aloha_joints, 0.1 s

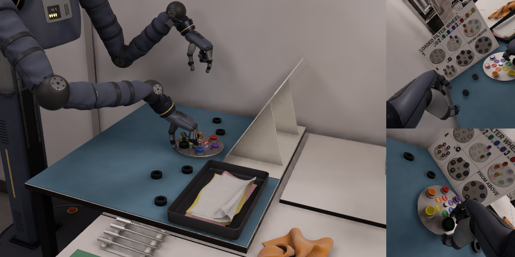R joints 45 12 -78 77 21 -53 46, 535 58 26, 0 0 -100, 88 48 0, 30, tips 15 15 124, 15 78 125, 7 44 74, -10 40 66, -21 39 60. L joints 8 21 11 124 24 -96 4, 475 327 209, 0 0 -100, -100 -1 0, 27, tips 15 -18 125, 15 -76 126, 6 -43 74, -10 -40 66, -22 -39 59. Torso joints 770. Base. Camera 1059 -1116 670, -35 84 -41, 92 40 2
[0.132, 0.374, 0.191, 2.159, 0.412, -1.669, 0.065, 0.28, 0.015, -0.018, 0.125, 0.015, -0.076, 0.126, 0.006, -0.043, 0.074, -0.010, -0.040, 0.066, -0.022, -0.039, 0.059, 0.790, 0.205, -1.368, 1.348, 0.367, -0.922, 0.803, 0.32, 0.015, 0.015, 0.124, 0.015, 0.078, 0.125, 0.007, 0.044, 0.074, -0.010, 0.040, 0.066, -0.021, 0.039, 0.060, 0.770, 0.000, 0.000, 0.000]

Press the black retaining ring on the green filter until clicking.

[0.132, 0.374, 0.191, 2.159, 0.411, -1.669, 0.065, 0.28, 0.015, -0.018, 0.124, 0.015, -0.076, 0.126, 0.006, -0.043, 0.074, -0.010, -0.040, 0.065, -0.021, -0.039, 0.060, 0.796, 0.209, -1.364, 1.360, 0.374, -0.935, 0.799, 0.31, 0.015, 0.015, 0.124, 0.015, 0.078, 0.125, 0.007, 0.044, 0.074, -0.010, 0.041, 0.066, -0.021, 0.039, 0.060, 0.770, 0.000, 0.000, 0.000]
